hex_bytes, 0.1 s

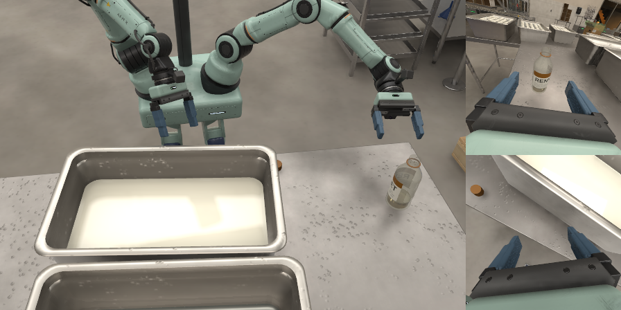R -149 775 898, 24 82 -52, -70 -22 -67, 93. L 448 768 866, -2 24 -97, -100 0 2, 94. Camera 912, 0 70 71, 100 0 0

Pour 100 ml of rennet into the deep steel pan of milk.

done
